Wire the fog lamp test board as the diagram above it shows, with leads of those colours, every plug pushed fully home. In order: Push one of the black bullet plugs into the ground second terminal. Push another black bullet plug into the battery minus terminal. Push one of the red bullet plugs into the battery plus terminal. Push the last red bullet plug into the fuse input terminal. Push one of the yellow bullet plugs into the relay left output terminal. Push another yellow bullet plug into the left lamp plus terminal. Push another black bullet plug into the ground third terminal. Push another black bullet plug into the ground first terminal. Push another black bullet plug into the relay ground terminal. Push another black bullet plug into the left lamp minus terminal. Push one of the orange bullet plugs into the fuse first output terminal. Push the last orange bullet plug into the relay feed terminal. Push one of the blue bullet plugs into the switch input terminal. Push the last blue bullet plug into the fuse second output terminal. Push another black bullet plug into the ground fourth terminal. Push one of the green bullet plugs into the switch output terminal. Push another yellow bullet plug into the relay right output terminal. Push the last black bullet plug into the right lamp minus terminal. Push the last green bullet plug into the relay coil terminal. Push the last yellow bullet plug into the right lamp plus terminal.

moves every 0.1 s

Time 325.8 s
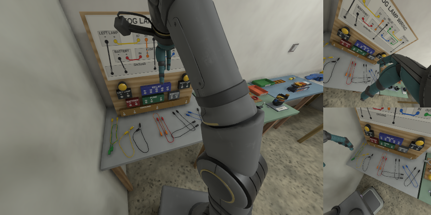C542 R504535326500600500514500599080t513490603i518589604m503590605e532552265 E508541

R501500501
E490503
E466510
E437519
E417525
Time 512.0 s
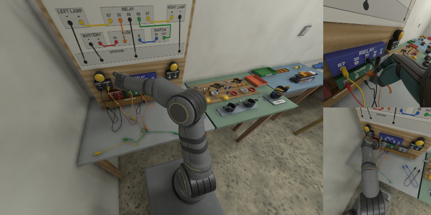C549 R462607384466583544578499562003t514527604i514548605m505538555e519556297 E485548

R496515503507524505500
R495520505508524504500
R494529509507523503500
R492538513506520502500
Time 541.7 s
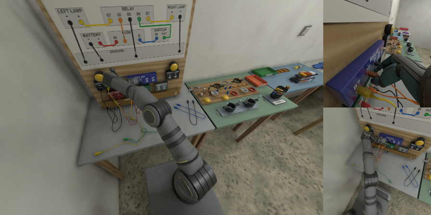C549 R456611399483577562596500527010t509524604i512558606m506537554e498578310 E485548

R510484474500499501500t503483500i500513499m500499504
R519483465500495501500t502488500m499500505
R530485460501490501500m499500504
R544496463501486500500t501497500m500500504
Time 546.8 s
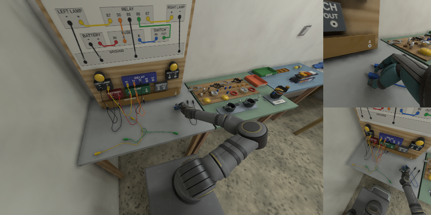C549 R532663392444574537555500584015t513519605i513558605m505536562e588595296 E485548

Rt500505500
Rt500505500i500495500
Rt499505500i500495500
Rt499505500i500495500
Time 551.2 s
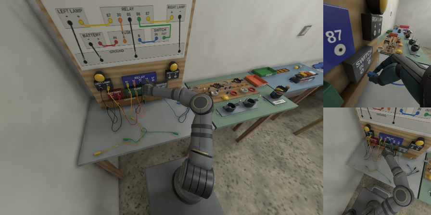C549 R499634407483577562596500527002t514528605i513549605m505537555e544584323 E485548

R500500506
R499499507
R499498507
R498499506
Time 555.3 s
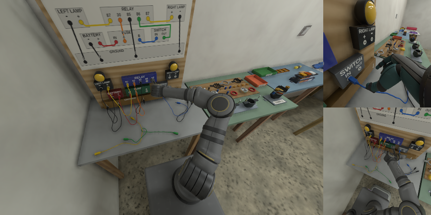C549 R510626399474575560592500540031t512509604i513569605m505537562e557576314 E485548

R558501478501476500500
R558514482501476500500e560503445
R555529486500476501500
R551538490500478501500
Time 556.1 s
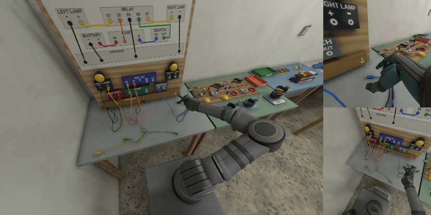C549 R538642391450574544566500575031t512509604i513569605m505537562e586582288 E485548

R511513499500495500500
R506507499
R502502500
hold
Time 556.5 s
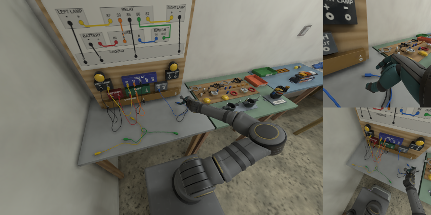C549 R540645391448574543563500577031t512509604i513569605m505537562e588584287 E485548

hold
R500497502500499500500
R501495504499496500500
R502500510499490500500
R504509516499485500500
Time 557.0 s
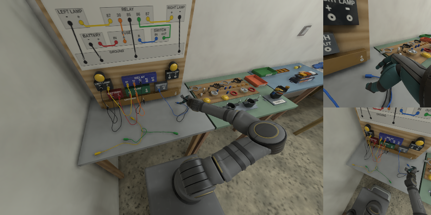C549 R541644392446575539559500581031t512509604i513569605m505537562e587582287 E485548

R504520521499481501500
R505526523499479501500
R506525524501479500500e447469545
R506520524502482500500
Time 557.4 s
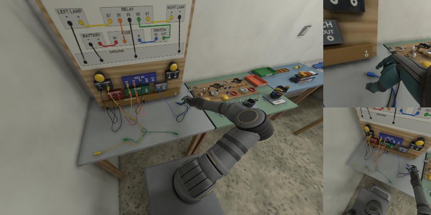C549 R541653399438574524539502592031t512509604i513569605m505537562e579578296 E485548

R505513519503487499500
R502512512501492500500
R500510505
hold
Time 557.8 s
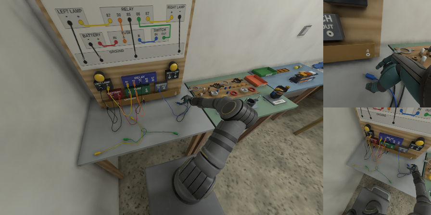C549 R542656403436574520530500595031t512509604i513569605m505537562e569576305 E485548

hold
hold
hold
R498501503500500499500t500503500i500497500
R496503505t500506500i500495500
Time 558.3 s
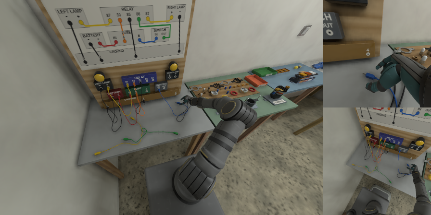C549 R542657403436574520530500595030t512510604i513569605m505537562e569576306 E485548

R493507509i500495500
R491510511t500504500i500495500
R493513510500499500500t500504500i500495500
R495515506i500494500
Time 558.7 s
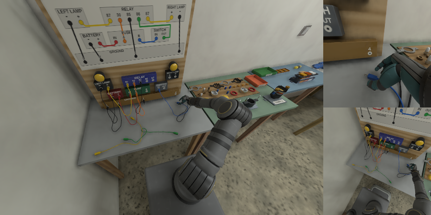C549 R539660406436575519529500596020t512516604i513561606m505537562e568579309 E485548

R498513503t500504500i500494500
R500511501t500504500i500494500
Rt500504500i500494500
R500503500t500504500i500494500
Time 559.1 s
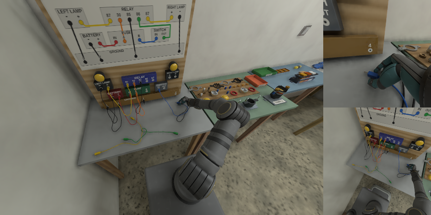C549 R539664406436575519529500596013t513520604i513555606m505537562e569582310 E485548

R500501500t500504500i500494500
Rt500504500i501494500
Rt500504500i501493500
Rt500504500i501493499
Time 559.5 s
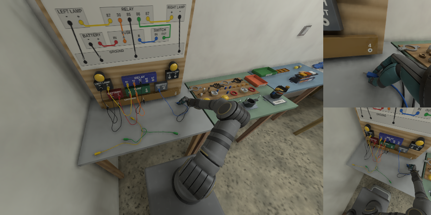C549 R539664406436574519529500596005t513524605i514548606m505537562e570582310 E485548

Rt500505500i501493499
Rt499501500i500497499
Rt499505498i501493497m500500499
Rt500510497i502488496m500500497
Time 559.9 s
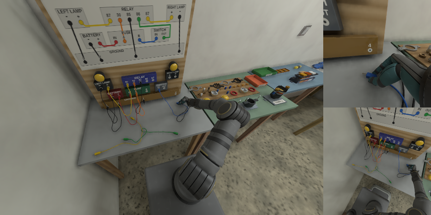C549 R539664406436574519529500596004t514524605i514544606m505537562e569582310 E485548

Rt500514496i502488495
Rt500513496i502489495m500500497
Rm500500497
hold
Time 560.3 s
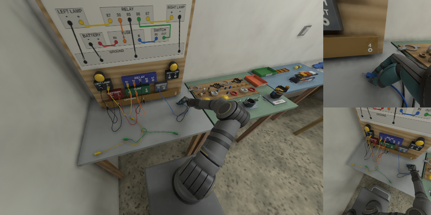C549 R539664406436574519529500596003t514525604i515544606m505537558e570582310 E485548

R499497500
R499492499501501499500m500500497
R499483497501503499500t501511497i501490496
R500473495501504499500t501507499i500494498
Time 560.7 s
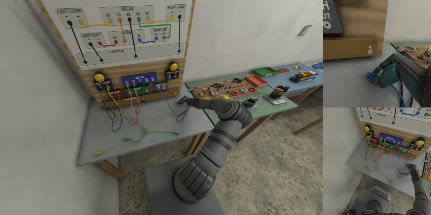C549 R539661406437575521531499595003t513525604i515545606m505537555e570581309 E485548

R497461491500506500500t501506499i500495498m500501499e498473480
R493451487500509500500
R487449482499512500500m500500501
R481449478499514500500
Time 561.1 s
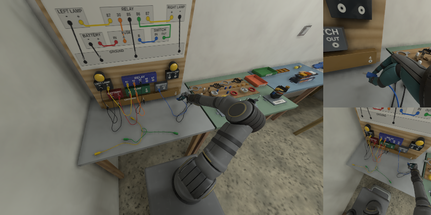C549 R537646402439575527540500592004t513525605i514546606m505537555e571573301 E485548

R477450475500515500500t501507498i501493498
R472448472500518499500t501508497i501492497m500500499
R467448470501520499500t502509497i502490496
R461450468500522499500t502510497i502489496m500501498
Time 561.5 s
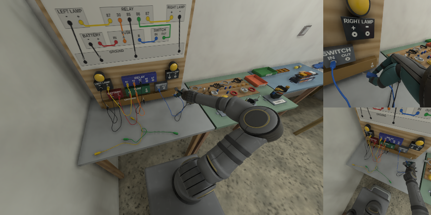C549 R528630393446575538558499582003t513525604i514545605m505537554e574568290 E485548

R456454468500523499500t502512497i502488496
R451460471499524499500
R447468477499525499500i502488495
R441478484499525500500
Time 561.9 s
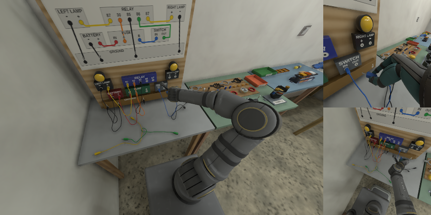C549 R513618385459576550577499564003t513526604i515545606m505538553e562557286 E485548

R437487492499525500500
R434498501500524500500e446508550
R433508508500523500500t502511497i500489496e446524562
R436519516500520499500t502512496i500488495e445537565
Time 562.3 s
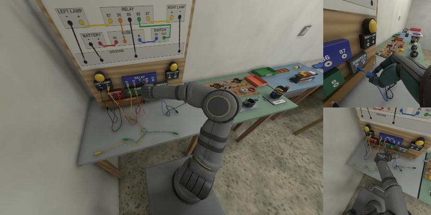C549 R494617386473576559591500541003t513526604i514545606m505538553e545557299 E485548

R442528521499517499500e444544559
R454533524499512499500
R467535525500508499500
R479532524
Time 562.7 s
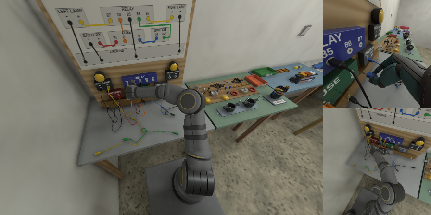C549 R480627394482577562596500528003t514526604i514545606m505538553e530570316 E485548

R486527521
R491521517500501500500
R494515513t501508498i501492497
R497509508t501505499i501495498
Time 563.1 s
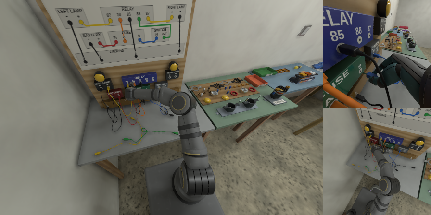C549 R477634399484577562596499526003t514526604i514545606m505538553e523578320 E485548

Rm500499501
Rm500499502
hold
hold
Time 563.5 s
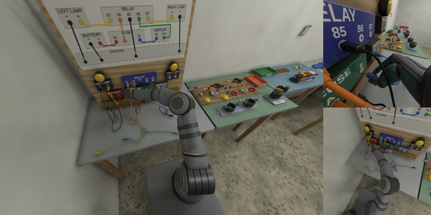C549 R476634400484577562596499527004t514525604i514546605m505537555e523579321 E485548

hold
hold
R501499500
hold
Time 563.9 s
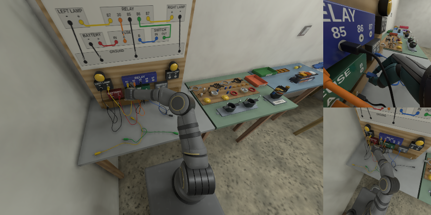C549 R476634400483577562596499527004t514525604i514546605m505537555e523579321 E485548

hold
R501499500
hold
R502499501
R504498502
R505498504
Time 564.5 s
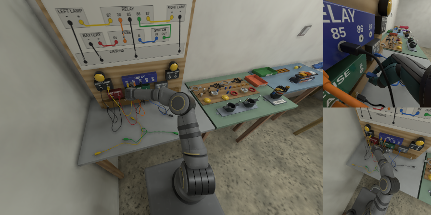C549 R477634400483577562596499527004t514525604i514546605m505537555e523579321 E485548

R504498505
R502499506
R500499507
R498499507
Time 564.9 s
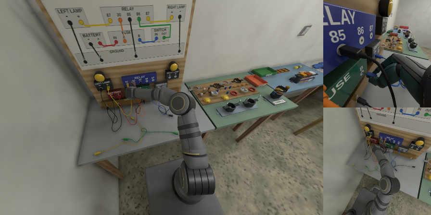C549 R478634402484577562596499526004t514525604i514546605m505537555e523579321 E485548

hold
hold
Rt501507498i501493498
Rt501508498i501492498
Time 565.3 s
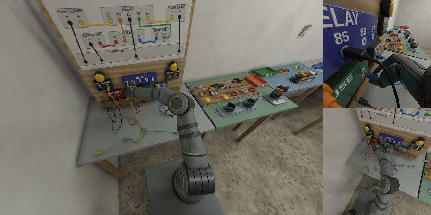C549 R477634403484577562596499526003t513525604i514546606m505537555e522580321 E485548

Rt502509498i502490497m500500499
Rt502510498i502489496
R499500503t503517494i503482492
R497501505t504526489i505474486
